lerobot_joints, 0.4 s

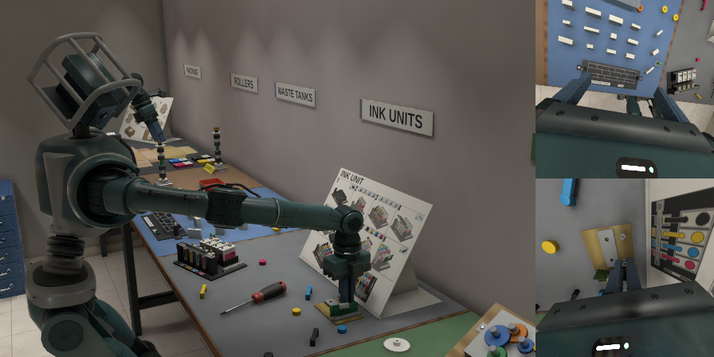R joints 89 49 -108 51 -78 75 -95, 558 -470 30, 0 0 -100, 100 9 0, 8. L joints -1 85 47 121 108 -111 35, 316 387 319, 33 -16 -93, -2 -99 16, 110. Torso joints 370. Base. Camera -112 -1585 703, 38 89 -27, 92 -40 -4
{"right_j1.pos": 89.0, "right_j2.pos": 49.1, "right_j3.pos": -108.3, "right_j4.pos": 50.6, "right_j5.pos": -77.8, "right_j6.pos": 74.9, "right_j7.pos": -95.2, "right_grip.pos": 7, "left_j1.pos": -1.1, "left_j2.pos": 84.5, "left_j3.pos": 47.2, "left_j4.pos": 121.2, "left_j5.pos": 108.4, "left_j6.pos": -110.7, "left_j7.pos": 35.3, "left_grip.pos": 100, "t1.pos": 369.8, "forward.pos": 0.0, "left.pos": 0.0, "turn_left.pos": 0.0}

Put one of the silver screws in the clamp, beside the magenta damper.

{"right_j1.pos": 96.6, "right_j2.pos": 55.9, "right_j3.pos": -111.5, "right_j4.pos": 73.1, "right_j5.pos": -81.3, "right_j6.pos": 76.3, "right_j7.pos": -101.7, "right_grip.pos": 0, "left_j1.pos": -1.0, "left_j2.pos": 84.6, "left_j3.pos": 47.3, "left_j4.pos": 121.1, "left_j5.pos": 108.5, "left_j6.pos": -110.7, "left_j7.pos": 35.3, "left_grip.pos": 100, "t1.pos": 369.2, "forward.pos": 0.1, "left.pos": 0.0, "turn_left.pos": 0.0}
